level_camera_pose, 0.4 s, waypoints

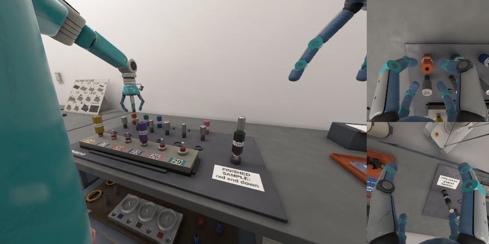R 231 -14 160, 0 100 0, -64 0 77, 126, tips 0 -73 123, 72 0 123, 0 72 123, -72 0 123. L -271 133 655, 1 100 0, 91 -1 42, 53, tips 0 33 123, 33 0 123, 0 -33 123, -33 0 123. Base. Head 50 18. Camera 1080, 0 30 95, 100 0 0
R558496290500600500436500577126t500500500i500500500m500500500r500500500 L432533414501600500591499542053t500500500i500500500m500500500r500500500 B500500500 E500500

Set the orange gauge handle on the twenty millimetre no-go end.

L432542414501600499591499541022t500483500i483500500m500517500r514500500
